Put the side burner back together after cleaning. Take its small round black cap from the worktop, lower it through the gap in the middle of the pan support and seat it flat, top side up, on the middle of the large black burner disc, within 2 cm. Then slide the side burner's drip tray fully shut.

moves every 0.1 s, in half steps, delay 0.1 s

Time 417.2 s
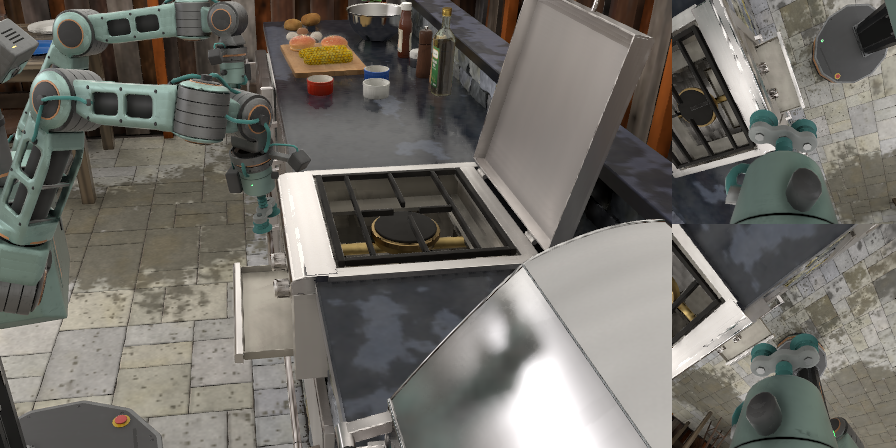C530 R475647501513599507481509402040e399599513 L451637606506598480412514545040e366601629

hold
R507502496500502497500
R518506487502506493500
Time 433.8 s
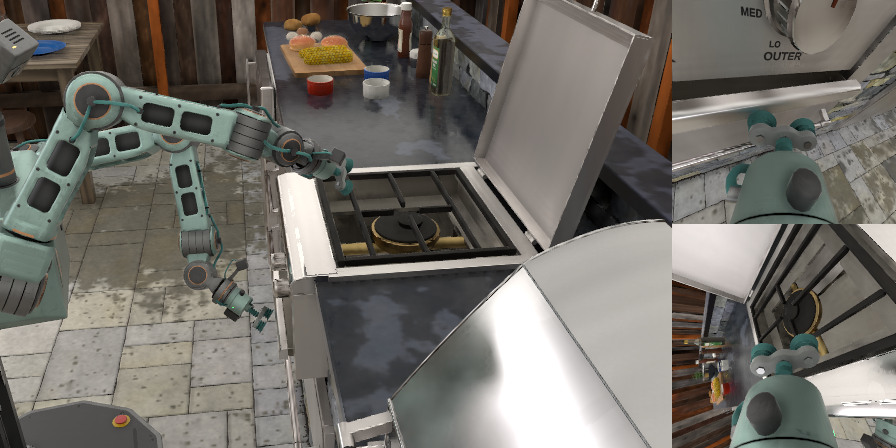C530 R509660572566557549497567426040e402607533 L467755577583547470465500406040e411661633

L527500503
L522500504
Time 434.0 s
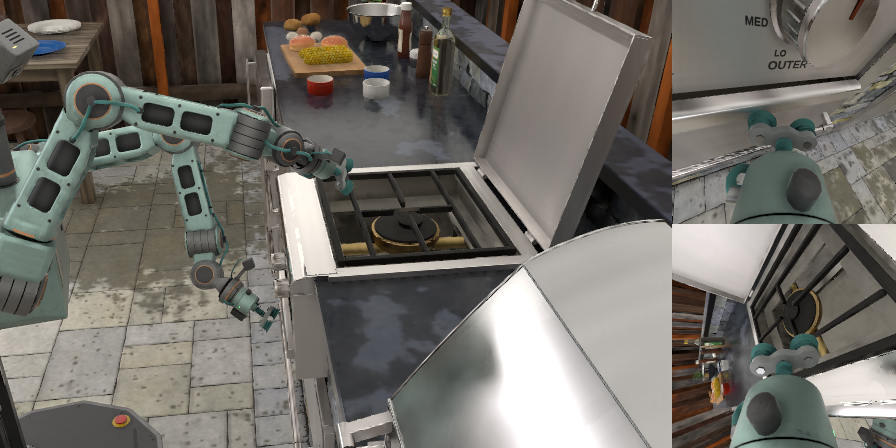C530 R509660572566557549497567426040e402607533 L470755578583547470465500406040e412662633

L521500503
L518500502
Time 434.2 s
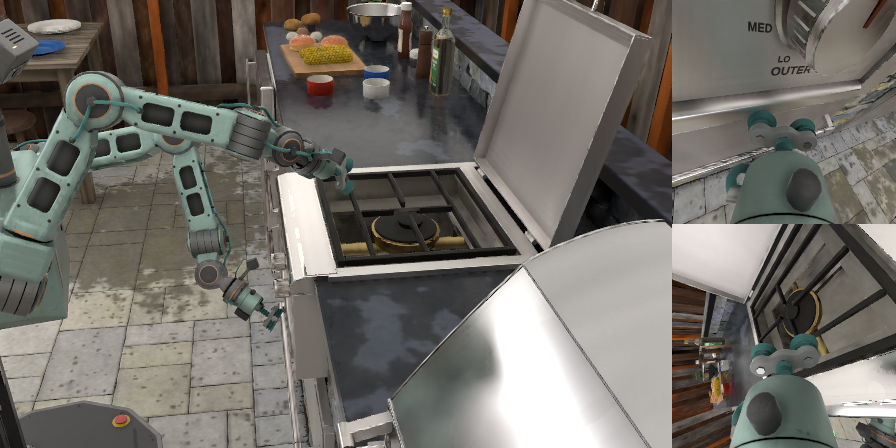C530 R509660572566557549497567426040e402607533 L472755578583547469465500406040e412663633

L514498504
hold
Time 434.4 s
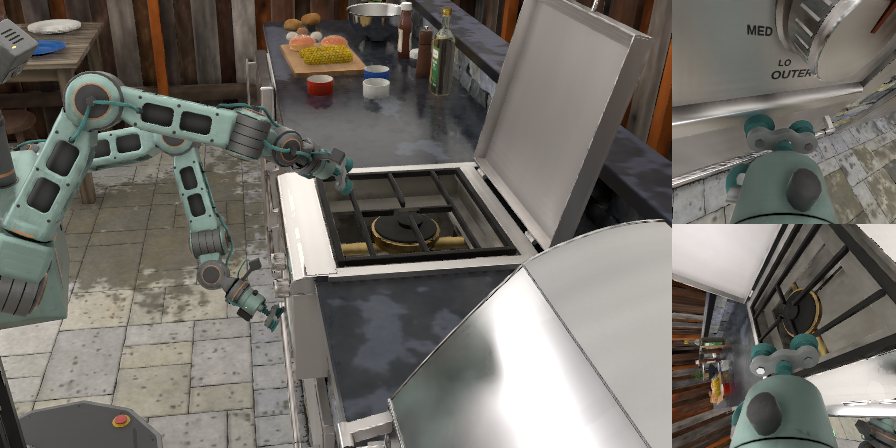C530 R509660572566557549497567426040e402607533 L473755578583547470465500406040e412663633

L507498505
hold
hold
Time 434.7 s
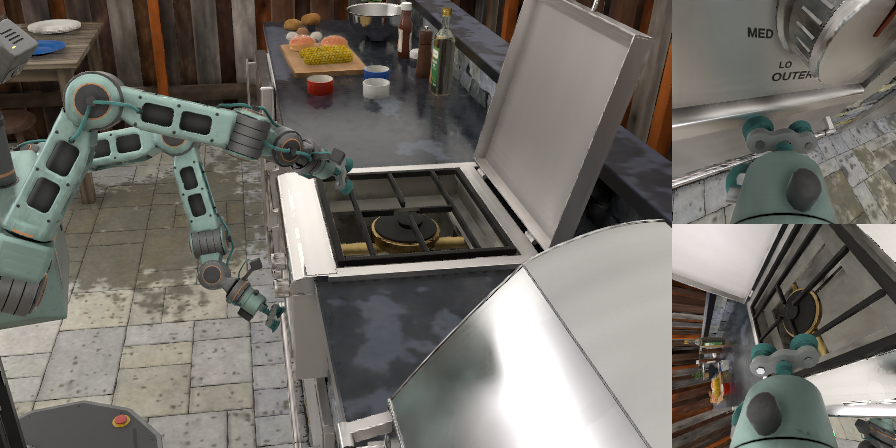C530 R509660572566557549497567426040e402607533 L473755578583547470466500406040e412663633

hold
hold
R501502501
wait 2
R501500501
hold
L503498503
L483496502
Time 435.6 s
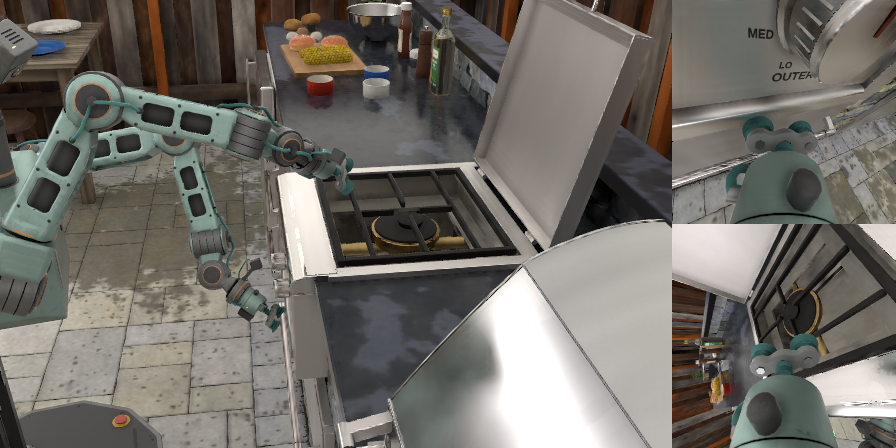C530 R509660572566557549497567426040e402607533 L473755578583547470466500406040e412663633

L456492499e496480504
L424482498e493470507
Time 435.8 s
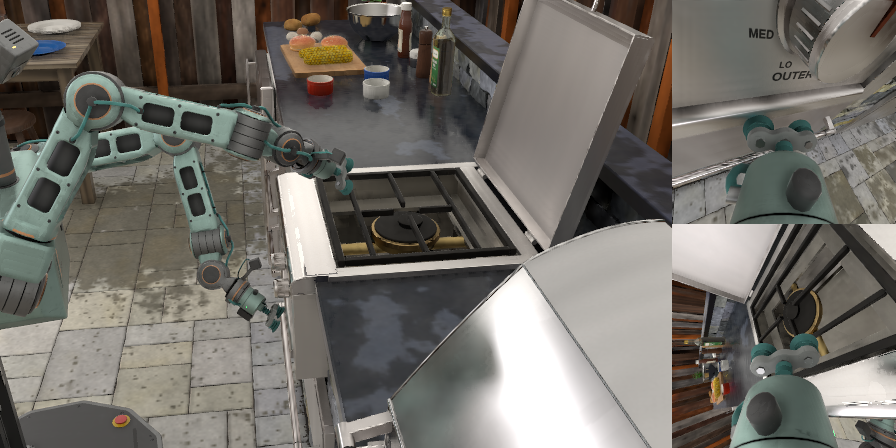C530 R509660572566557549497567426040e402607533 L471754578583547470466500406040e411662633

L405472502e489462512
L416468505e488462513
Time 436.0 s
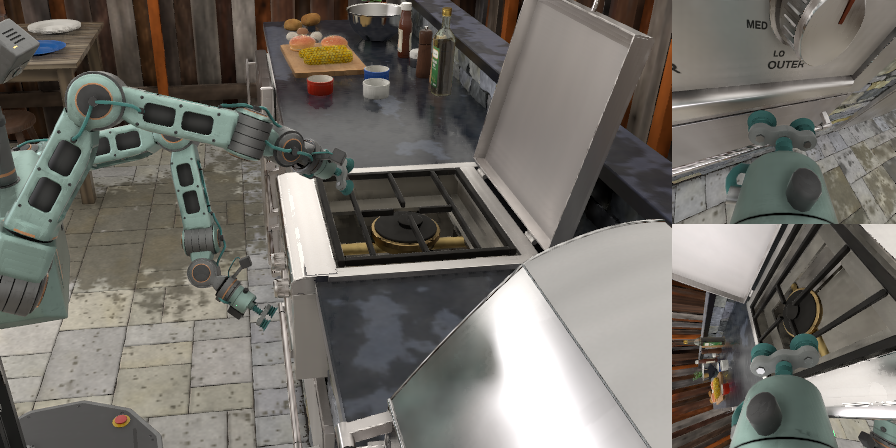C530 R509660572566557549497567426040e403607533 L459751578583547470465500406040e410658634

L440472508
R501500501 L467482505
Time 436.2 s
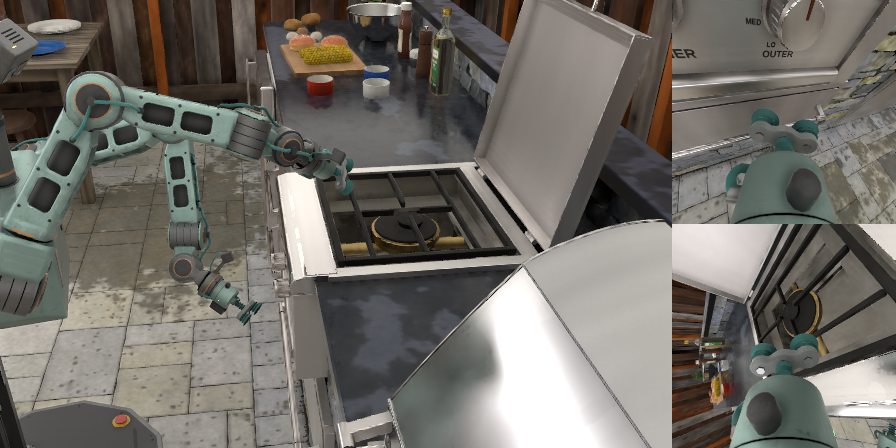C530 R509660572566557549497567426040e402607533 L453749579583547470465500406040e409654636

hold
hold
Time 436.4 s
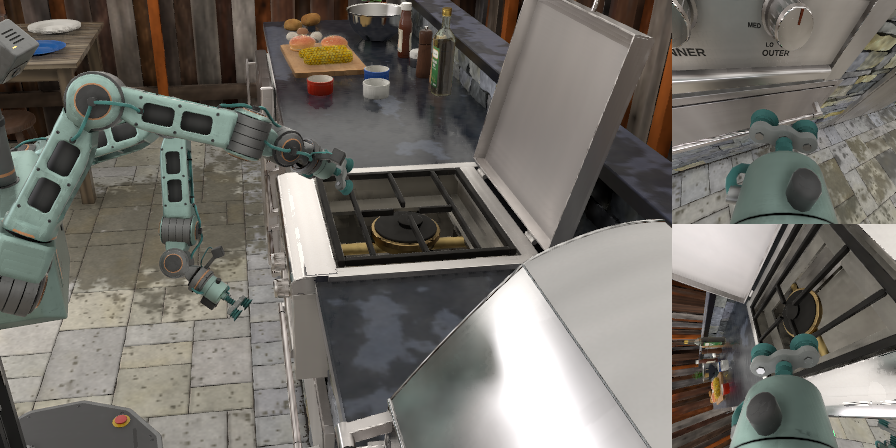C530 R509660572566557549497567426040e402607533 L451747579583547470465500406040e409654636

hold
hold
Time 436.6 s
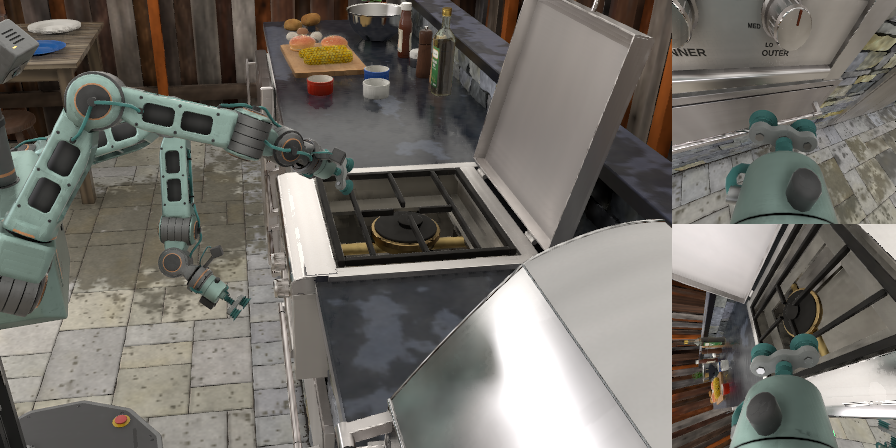C530 R509660572566557549497567426040e402607533 L451747579583547470465500406040e409654636

hold
hold
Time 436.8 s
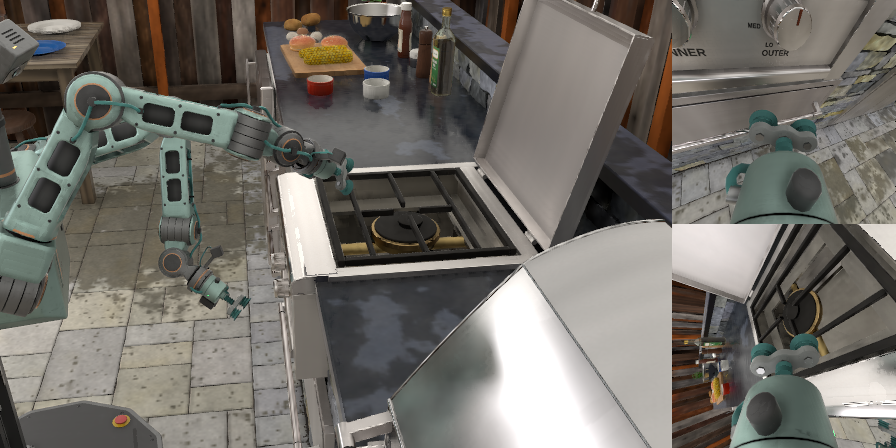C530 R509660572566557549497567426040e402607533 L451747579583547470465500406040e409654636

hold
hold
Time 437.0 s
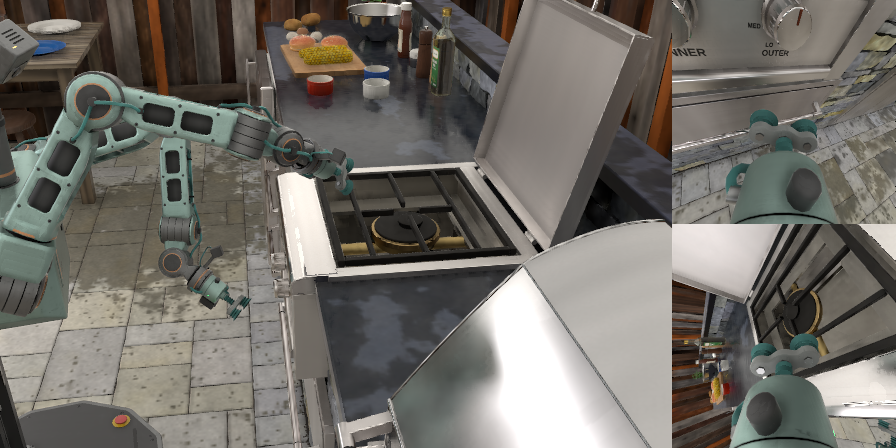C530 R509660572566557549497567426040e402607533 L451747579583547470465500406040e409654636

hold
hold
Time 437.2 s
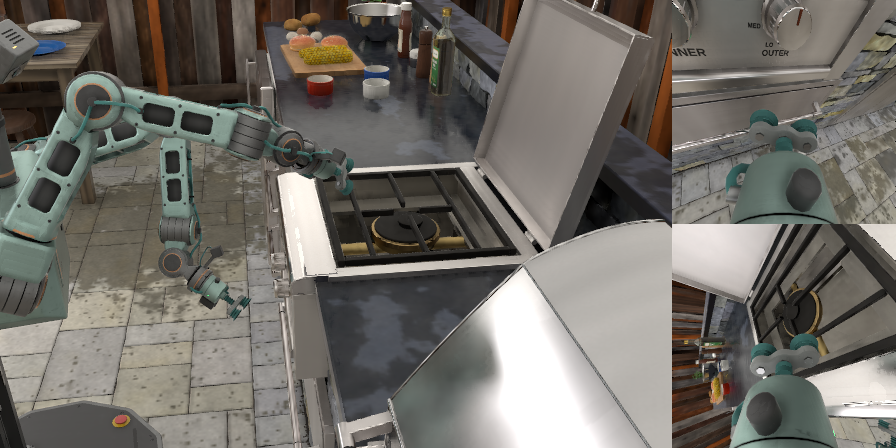C530 R509660572566557549497567426040e402607533 L451747579583547470465500406040e409654636

done
